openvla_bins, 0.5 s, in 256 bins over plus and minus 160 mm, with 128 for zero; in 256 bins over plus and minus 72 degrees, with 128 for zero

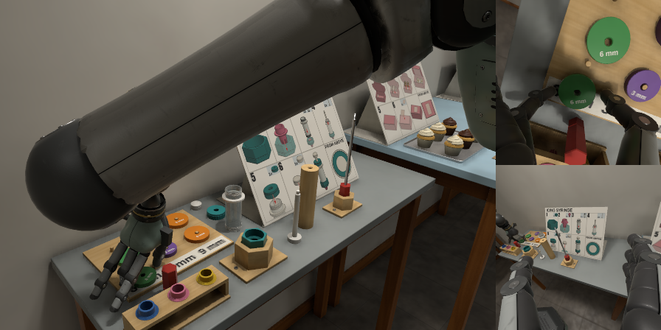R 571 -213 917, -89 11 43, 39 -28 88, 126, tips 0 -75 145, 23 74 147, 0 74 147, -23 74 147. L -207 213 780, -18 86 48, 46 -36 81, 62, tips 0 41 145, 23 -103 129, 0 -39 146, -23 -102 130. Base. Camera 545, 2 -91 -41

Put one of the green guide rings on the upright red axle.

128 128 128 128 128 128 255 128 128 128 128 128 128 128 128 128 128 128 128 128 127 128 128 128 128 95 128 120 128 128 128 128 128 135 128 128 128 128 128 128 128
